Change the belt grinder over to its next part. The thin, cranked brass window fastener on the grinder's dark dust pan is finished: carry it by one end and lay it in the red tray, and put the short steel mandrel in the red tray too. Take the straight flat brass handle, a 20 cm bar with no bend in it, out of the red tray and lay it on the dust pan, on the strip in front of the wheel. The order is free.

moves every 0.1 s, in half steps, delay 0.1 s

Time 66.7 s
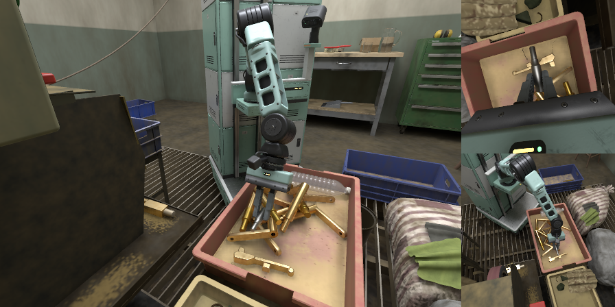C525 R522600367480591463412500547018e521485444

R607534477
R605536479
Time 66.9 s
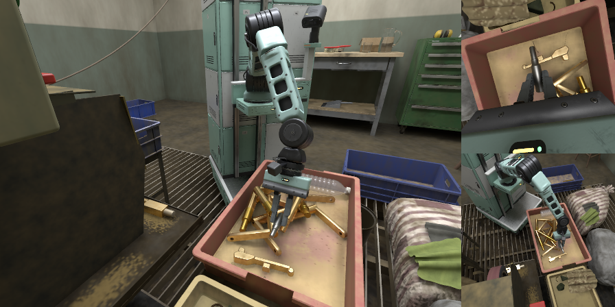C525 R532604364481591463411499546018e527490441

R589534482499498499500
R569526485
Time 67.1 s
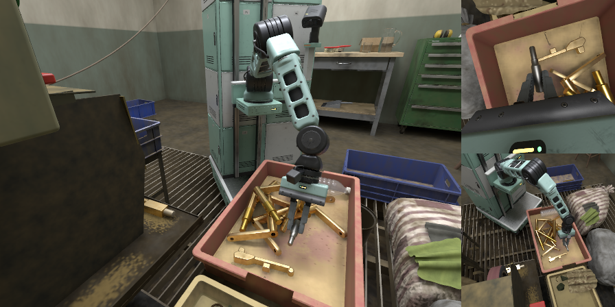C525 R545608362481591463411500545018e533494439

R546518489
R531510493
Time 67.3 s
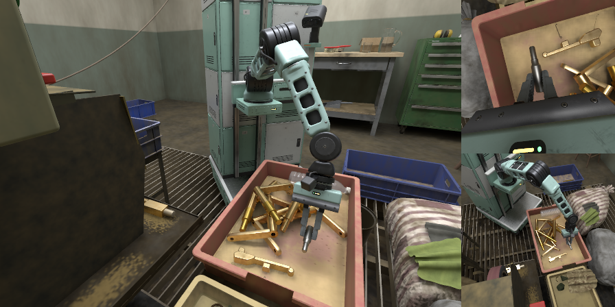C525 R550611360481591462411500545018e536498438

R518506498
R513502498
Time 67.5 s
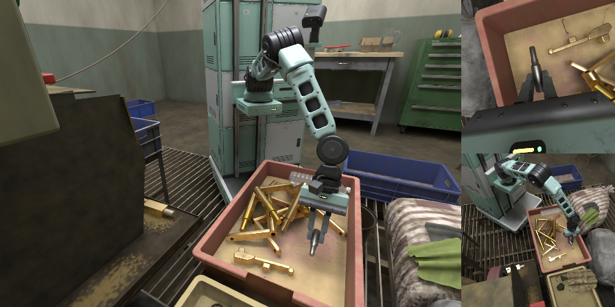C525 R551612360482591462410500545018e537499438

hold
R501498501
